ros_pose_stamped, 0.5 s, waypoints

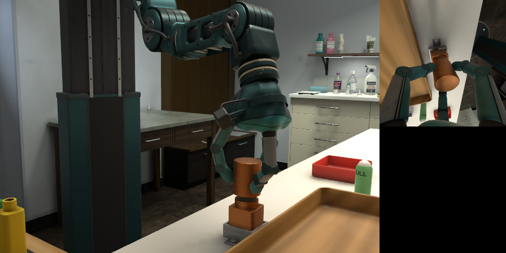R 578 -25 102, -21 6 -97, -93 28 22, 40, tips 0 -26 152, 26 15 152, -24 14 152. Base. Camera 1020 -451 274, -81 57 -15, 57 82 1
pose: {position: {x: 0.5778, y: -0.0247, z: 0.1020}, orientation: {x: 0.594, y: -0.796, z: -0.090, w: 0.066}}
gripper: {position: 0.0399}
thumb: {thumb_x: 0.0000, thumb_y: -0.0264, thumb_z: 0.1516}
index: {index_x: 0.0262, index_y: 0.0151, index_z: 0.1520}
middle: {middle_x: -0.0244, middle_y: 0.0141, middle_z: 0.1518}
base: {forward: 0.0000, left: 0.0000, turn_left: 0.000}

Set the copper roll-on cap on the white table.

pose: {position: {x: 0.5745, y: -0.0206, z: 0.1377}, orientation: {x: 0.594, y: -0.797, z: -0.091, w: 0.067}}
gripper: {position: 0.0249}
thumb: {thumb_x: 0.0000, thumb_y: -0.0115, thumb_z: 0.1457}
index: {index_x: 0.0041, index_y: 0.0022, index_z: 0.1416}
middle: {middle_x: -0.0024, middle_y: 0.0031, middle_z: 0.1418}
base: {forward: -0.0001, left: 0.0000, turn_left: 0.000}
